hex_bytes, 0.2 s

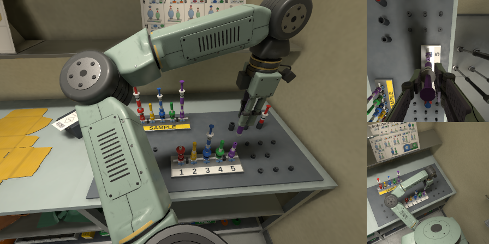R 181 289 343, 0 100 0, 7 0 -100, 24. Base. Camera 535, 0 67 74, 100 0 0

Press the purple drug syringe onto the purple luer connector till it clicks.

800800800800800800E27800800800
